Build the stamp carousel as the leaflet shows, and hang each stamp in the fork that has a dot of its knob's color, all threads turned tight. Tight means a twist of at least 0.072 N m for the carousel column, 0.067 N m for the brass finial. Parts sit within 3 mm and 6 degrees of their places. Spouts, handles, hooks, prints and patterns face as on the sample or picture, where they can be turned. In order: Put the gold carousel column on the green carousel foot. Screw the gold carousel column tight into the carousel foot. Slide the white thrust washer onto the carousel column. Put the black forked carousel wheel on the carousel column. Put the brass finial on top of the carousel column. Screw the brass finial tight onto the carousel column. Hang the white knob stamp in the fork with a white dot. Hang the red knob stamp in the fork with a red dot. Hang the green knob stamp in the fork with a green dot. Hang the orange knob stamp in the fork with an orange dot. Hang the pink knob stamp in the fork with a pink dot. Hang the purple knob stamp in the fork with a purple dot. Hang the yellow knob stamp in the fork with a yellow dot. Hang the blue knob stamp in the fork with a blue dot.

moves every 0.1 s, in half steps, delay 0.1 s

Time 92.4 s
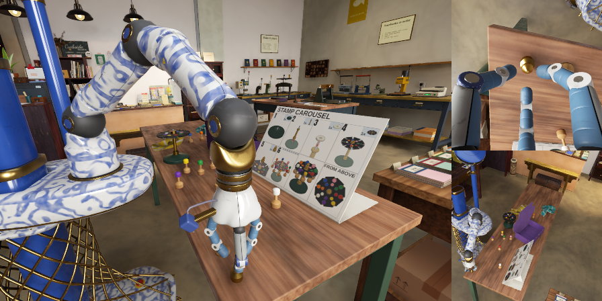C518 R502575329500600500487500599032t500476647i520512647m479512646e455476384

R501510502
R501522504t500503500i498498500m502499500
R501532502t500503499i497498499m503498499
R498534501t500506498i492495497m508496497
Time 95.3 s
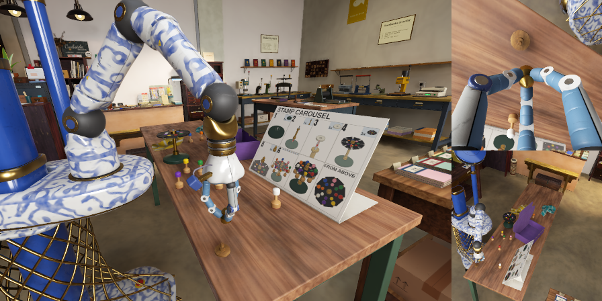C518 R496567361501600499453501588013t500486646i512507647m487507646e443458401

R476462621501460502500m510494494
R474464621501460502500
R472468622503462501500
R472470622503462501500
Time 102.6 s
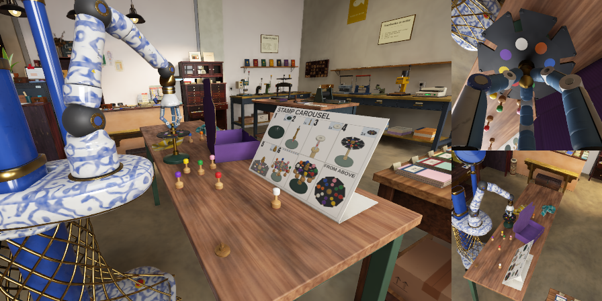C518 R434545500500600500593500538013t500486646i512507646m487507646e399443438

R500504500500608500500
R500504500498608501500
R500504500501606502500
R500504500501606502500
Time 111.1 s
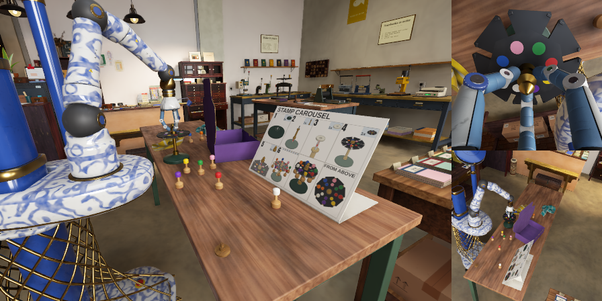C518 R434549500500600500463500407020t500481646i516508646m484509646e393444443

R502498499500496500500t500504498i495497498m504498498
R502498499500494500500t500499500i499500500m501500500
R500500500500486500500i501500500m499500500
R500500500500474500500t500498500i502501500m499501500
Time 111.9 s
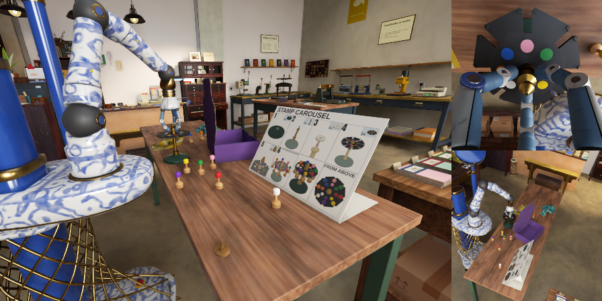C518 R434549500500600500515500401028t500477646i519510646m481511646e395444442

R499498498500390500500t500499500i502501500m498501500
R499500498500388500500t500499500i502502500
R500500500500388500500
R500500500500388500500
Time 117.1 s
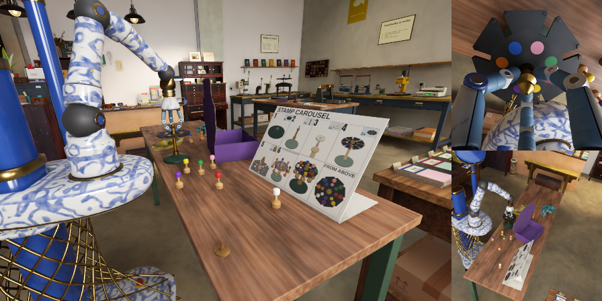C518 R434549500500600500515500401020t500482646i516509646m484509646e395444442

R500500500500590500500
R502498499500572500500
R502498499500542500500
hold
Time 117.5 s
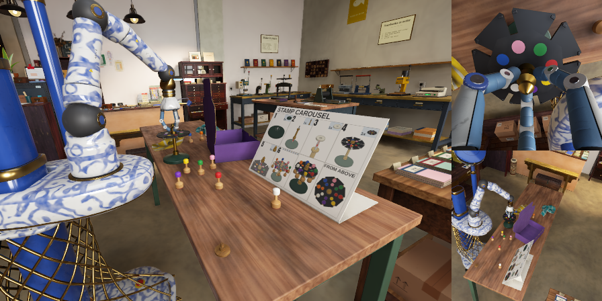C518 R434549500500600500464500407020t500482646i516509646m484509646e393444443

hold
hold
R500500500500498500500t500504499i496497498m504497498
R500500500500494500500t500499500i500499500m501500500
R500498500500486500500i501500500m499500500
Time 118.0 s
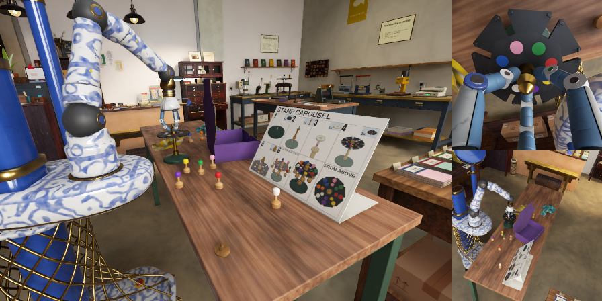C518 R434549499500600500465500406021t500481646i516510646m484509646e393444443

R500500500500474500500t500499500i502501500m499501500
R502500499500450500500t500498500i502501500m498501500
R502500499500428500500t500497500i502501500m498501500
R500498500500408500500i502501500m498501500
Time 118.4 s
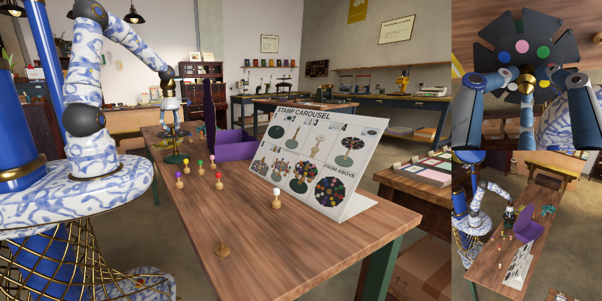C518 R434549499500600500498500400026t500479646i518511646m482510646e395444442

R498498501502396499500t500498500i502501500m498501500
R500500500502390499500t500498500i502501500m498501500
R500500500500388500500m498501500
R500500500500388500500
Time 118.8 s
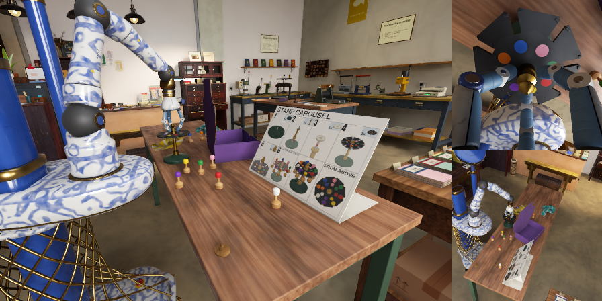C518 R434549500500600500568500427031t500476646i520512646m480511646e397444441

R500500500500388500500
R499500498500388500500i501500500
R500498500500388500500
R500498500500390500500e504500499
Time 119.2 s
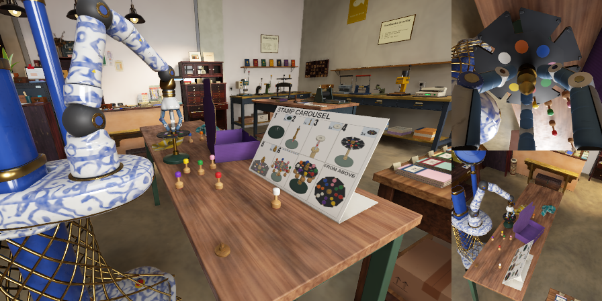C518 R434549500500600500600500498032t500476646i521512646m479512646e400444439

R500500500500390500500
R500500500500388500500
R502500499500388500500
R500500500500388500500
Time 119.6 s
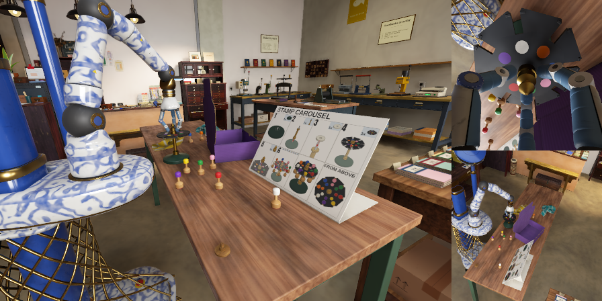C518 R434549500500600500571500571033t500476646i521512646m479512646e401443439

R500500500500388500500
R500498500500388500500
R500498500500388500500
R499500498500388500500
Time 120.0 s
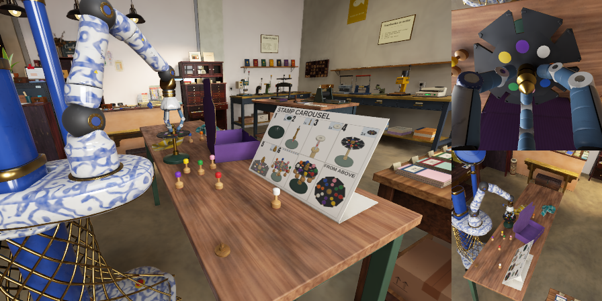C518 R434549500500600500498500600033t500476646i521512646m479512646e403443438

R499500498500388500500
R500500500500388500500
R500500500502388499500
R500500500502388499500e501500497
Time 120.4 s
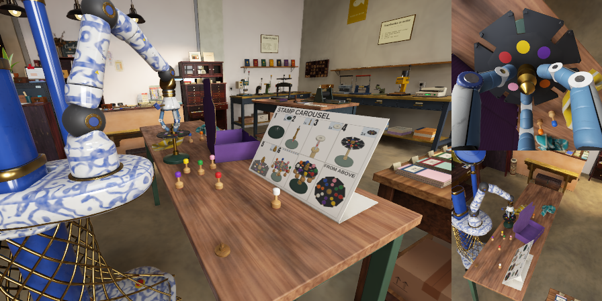C518 R434549500500600500427500568033t500476646i521512646m479512646e405443437

R500498500500392500500
R498498501500406500500
R500500500500424500500t500502500i498499500m502499500
R500500500500452500500t500505500i496498500m504498500
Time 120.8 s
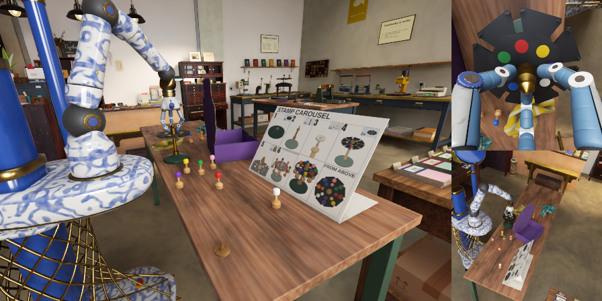C518 R434549500500600500400500507032t500476646i521512646m479512646e406444436

R500500500500474500500
R500500500500494500500t500505500i496498500m504498500
R499500498500508500500t500502500i496498500m504498500
R500500500500530500500i499500500m501500500
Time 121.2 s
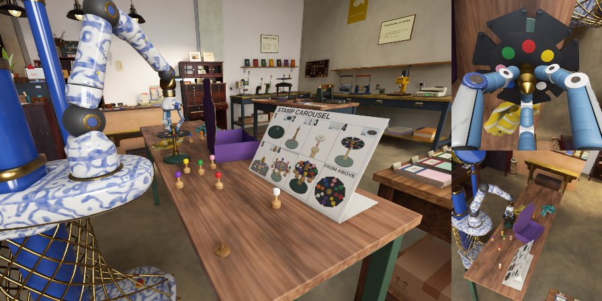C518 R434549500500600500400500498023t500481647i517510647m483510647e406444436

R500500500500554500500t500504498i496498498m504497498
R500500500500582500500t500508496i492495495m508495495
R500500500500598500500t500509496i490494495m510494495
R500498500500606500500m509495495
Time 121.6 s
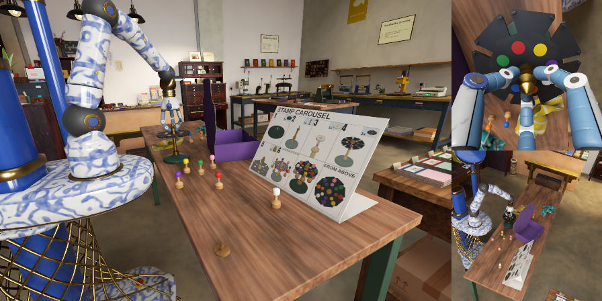C518 R434549500500600500413500549020t500482646i516509646m485509646e405444437

R500498500500606500500t500507497i491495496
R500498500500608500500
R500498500500608500500
R500498500501608502500
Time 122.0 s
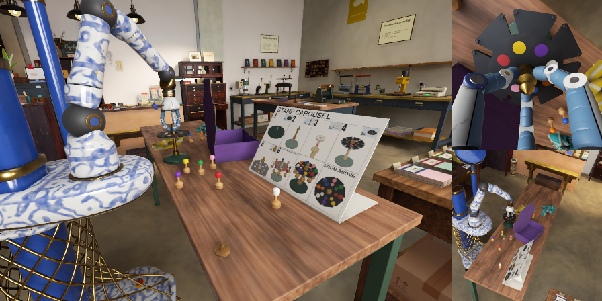C518 R434549500500600500471500596020t500482646i516509646m485509646e403443437

R500498500501606502500
R500498500500606500500
R500498500498608501500
R500498500500608500500
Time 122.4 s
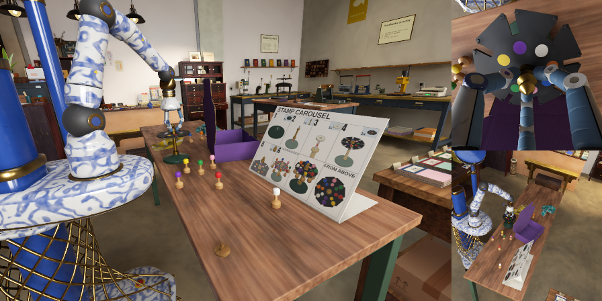C518 R434549500500600500546500589020t500482646i516509646m485509646e402444438

R500498500500608500500e486500508
R500498500500606500500
R500498500500606500500
R500498500500608500500i491496496m508494496
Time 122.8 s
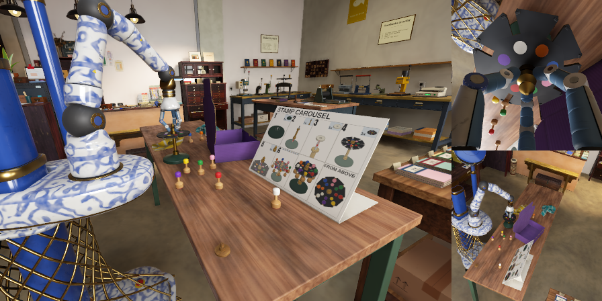C518 R434549500500600500595500532020t500482646i516508646m485509646e400444440

R500498500500608500500
R502498499500608500500
R500500500500606500500
R500500500500606500500
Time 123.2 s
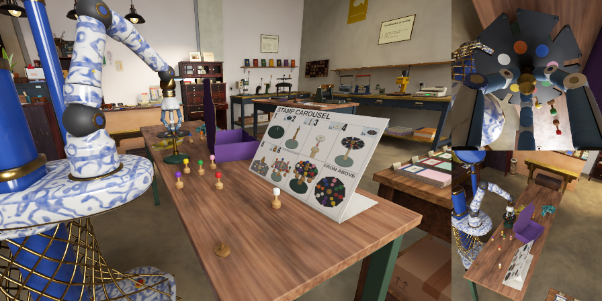C518 R434549500500600500590500456020t500482646i516509646m484508646e398444441

R502498499500608500500
R502498499500608500500
R500500500500608500500
R499500498500608500500e482502509
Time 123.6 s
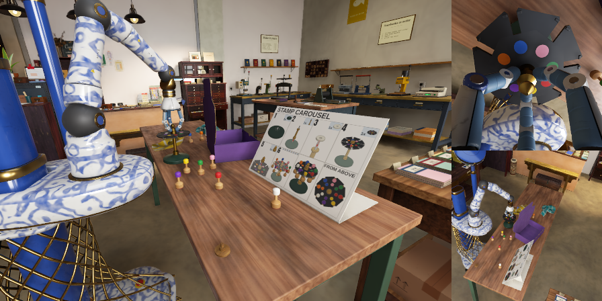C518 R434549500500600500533500406020t500482646i515509646m484508646e396444442

R499498498500604500500
R500498500500590500500
R502498499500572500500
R500498500500542500500
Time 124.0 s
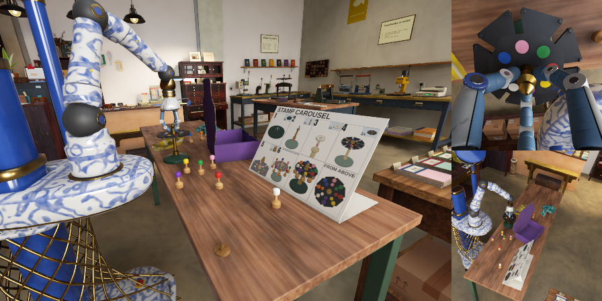C518 R434549500500600500469500405020t500482646i515509646m484508646e393444443

hold
hold
hold
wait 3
Ri493494496m509496496
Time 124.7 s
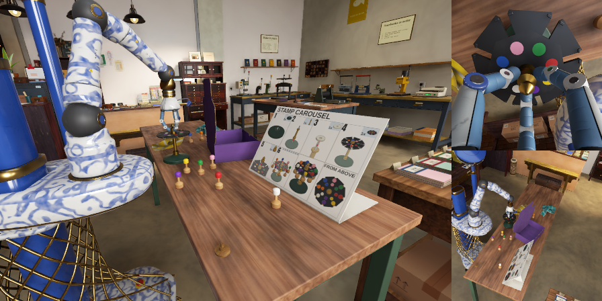C518 R434549500500600500463500407020t500482646i515509646m484508646e393444443

hold
hold
R499498498500498500500t500504498i496498498m504497498
R499498498500494500500t500499500i499500500m500499500
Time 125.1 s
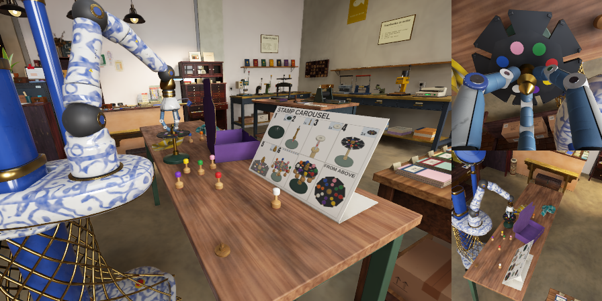C518 R434549500500600500464500407021t500481646i516509646m484509646e393444443

R500498500500486500500i500501500m499500500
R500498500500476500500t500499500i501501500m498501500
R500498500500454500500t500498500i502501500
R499498498500432500500t500497500i502501500m498502500
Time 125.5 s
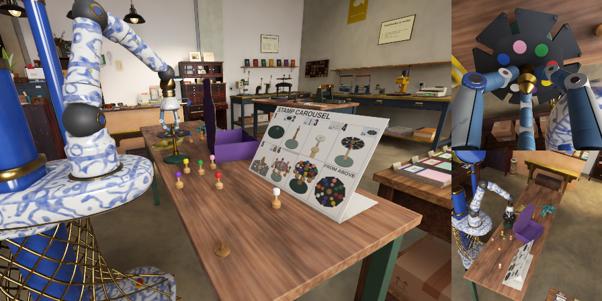C518 R434549500500600500482500402025t500479646i517510646m482509646e394444443

R502500499500414500500i502501500m498502500
R500500500500402500500i502501500
R500500500500396500500t500499500i502501500m498501500
R499498498500394500500t500499500i502501500
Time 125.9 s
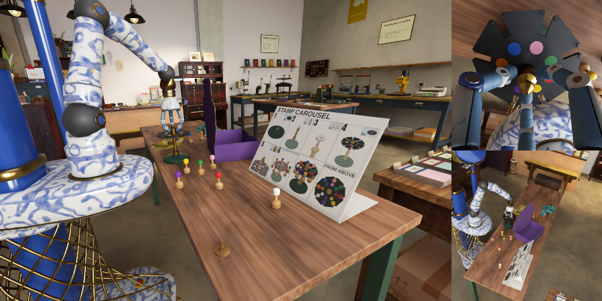C518 R434549500500600500548500412030t500477646i520511646m480511646e396444441

R500498500500394500500t500499500m499501500
R500500500500394500500
R500500500500394500500
R500500500500394500500
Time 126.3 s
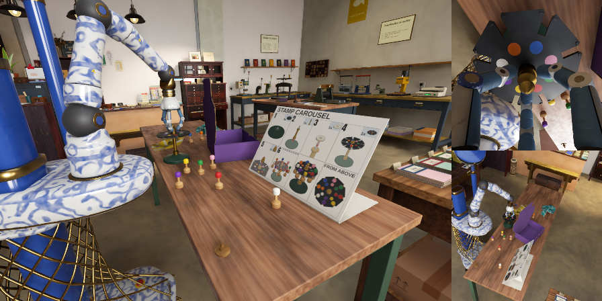C518 R434549500500600500595500469032t500476646i521512646m479512646e399444440

R500500500500394500500
R500500500500394500500
R500500500500396500500
R500498500501396502500e503500497
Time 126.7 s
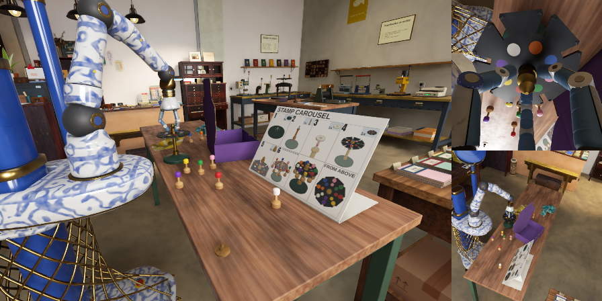C518 R434549500500600500590500543032t500476646i521512646m479512646e401443439

R500498500500394500500
R500500500500394500500
R499500498500394500500
R500500500500394500500
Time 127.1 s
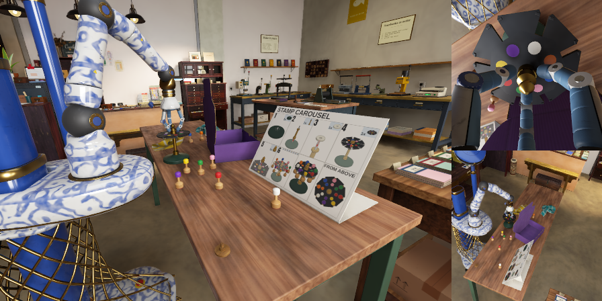C518 R434549500500600500535500594032t500476646i521512646m479512646e402443438

R500498500500394500500
R500500500500394500500
R500500500500394500500
R500500500500396500500
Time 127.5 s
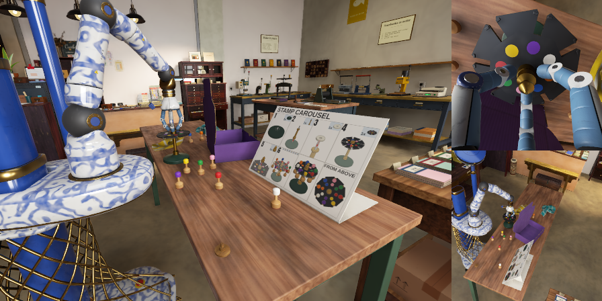C518 R434549500500600500461500592032t500476646i521512646m479512646e404443437

R500498500500396500500
R499500498502394499500
R499500498502394499500
R500500500500394500500e502500499
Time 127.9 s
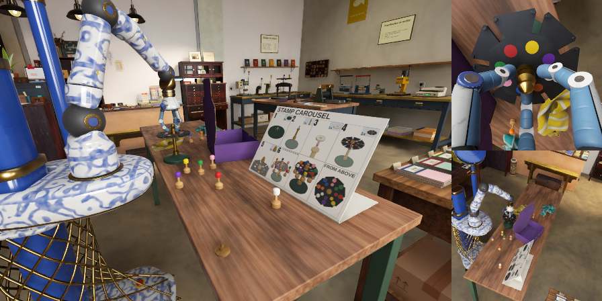C518 R434549499500600500408500540032t500476646i521512646m479512646e406443436

R501498502500394500500
R500498500500394500500
R501500497500394500500
R500500500500398500500
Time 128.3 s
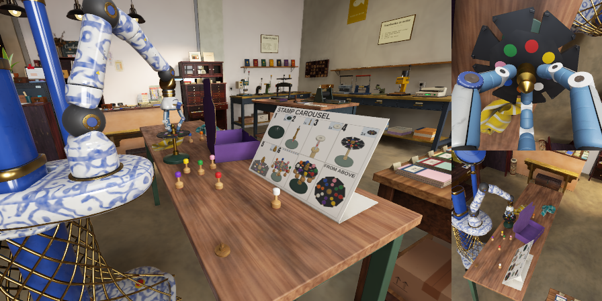C518 R434549499500600500406500465032t500476646i521512646m479512646e407444436

R498500501502412499500
R500500500502428499500t500502500i498499500m502499500
R499500498500454500500t500505500i496498500m503498500
R500500500500476500500m503498500
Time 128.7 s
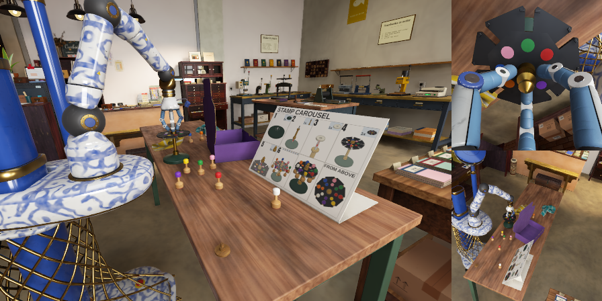C518 R434549499500600500436500423029t500478646i520511646m480511646e408444435

R500500500500494500500t500505500i496498500m504498500
R500498500500508500500t500504500i496498500m504498500
R500498500500532500500t500501500i499500500m500501500
R500500500500556500500t500504498i495497497m504497498
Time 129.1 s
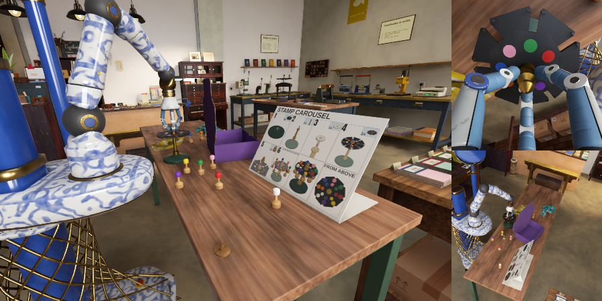C518 R434549500500600500432500427023t500481647i517510647m483510647e408444435

R500500500500580500500t500509496i489493494m509494495
R500500500500598500500t500513494i484490491m515491492
R500500500500606500500t500512494i485491492
R500498500500606500500m513492493
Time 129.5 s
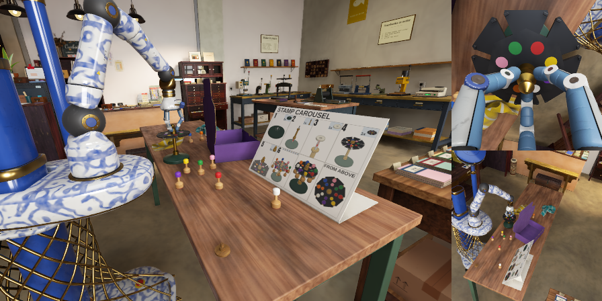C518 R434549500500600500401500484019t500482646i515509646m485509645e407444436

R500498500498606501500
R499498498499608503500i486491492
R499498498501608502500
R499498498500608500500
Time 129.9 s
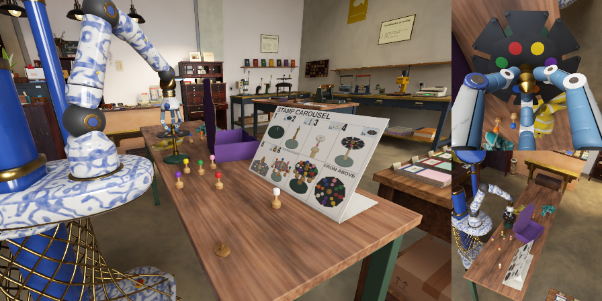C518 R434549500500600500418500557019t500482646i515509646m485509645e405443437

R499498498500608500500e486500508
R500498500500608500500
R499498498500606500500
R499498498498606501500
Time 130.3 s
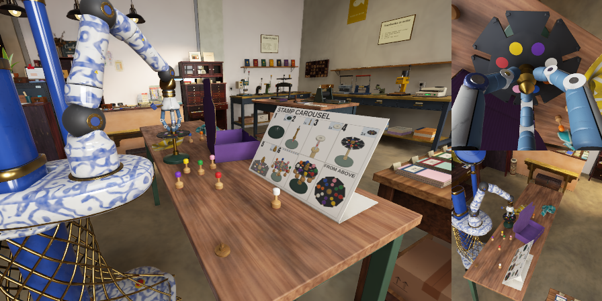C518 R434549500500600500481500598019t500482646i515509646m485509646e403443438

R500498500498606501500
R500498500500608500500
R499498498500608500500
R499498498500608500500
